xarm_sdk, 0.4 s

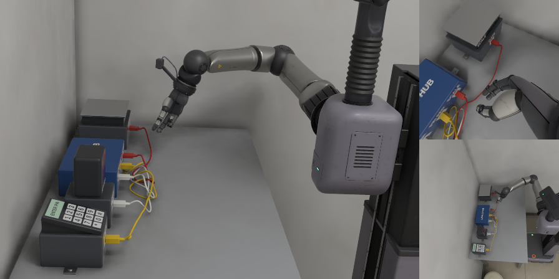R 507 -251 116, 48 60 -65, 3 -75 -67, 20, tips 13 23 104, 20 55 106, 5 56 105, -8 34 55. Base. Camera 495 1254 649, -8 -93 -35, -100 6 6
arm.set_servo_cartesian([506.9, -250.8, 115.7, -134.1, -21.9, -18.7])
arm.set_gripper_position(207)
arm.move_thumb(13.0, 23.3, 104.3)
arm.move_index(19.9, 55.5, 105.6)
arm.move_middle(5.5, 55.6, 105.1)
arm.move_ring(-8.3, 33.5, 55.2)
base.move(0.0, 0.0, 0.0)

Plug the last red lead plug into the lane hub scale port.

arm.set_servo_cartesian([458.5, -242.3, 160.5, -147.0, -25.4, -13.6])
arm.set_gripper_position(210)
arm.move_thumb(13.0, 23.1, 104.4)
arm.move_index(19.9, 55.4, 105.6)
arm.move_middle(5.5, 55.9, 105.8)
arm.move_ring(-8.3, 33.5, 55.3)
